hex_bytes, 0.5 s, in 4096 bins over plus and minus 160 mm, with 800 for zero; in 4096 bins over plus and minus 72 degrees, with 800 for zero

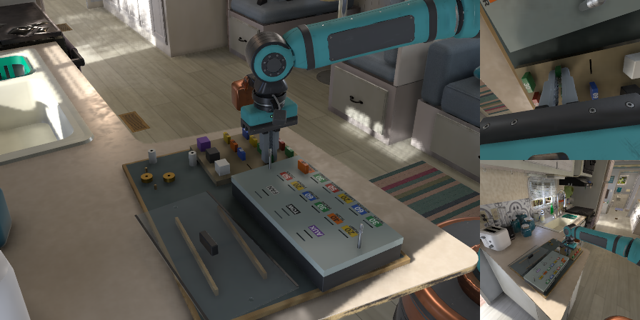R 49 569 966, 0 100 0, -91 0 -41, 7. Camera 608, -1 51 86, 100 3 0

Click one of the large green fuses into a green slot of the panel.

91E7D85717FC8017F9FF6
